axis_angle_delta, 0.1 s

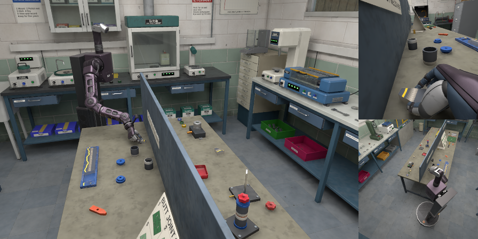R 557 -444 19, 69 9 -72, 13 -99 0, 14, tips 12 21 104, 13 57 105, 6 37 54, -8 33 49, -18 33 44. Base. Camera 1192 -1798 812, -24 89 -40, 97 26 -1

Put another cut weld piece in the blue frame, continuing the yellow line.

position: -2.3 -0.1 0.2; rotation: 0.02 0.01 1.00 3.5; gripper: 0.0; thumb: 0.2 1.8 -0.5; index: 0.2 -1.7 -0.5; middle: 0.0 0.1 -0.1; ring: 0.0 0.1 -0.2; little: 0.0 0.1 0.0
base: 0.0 0.0 0.0
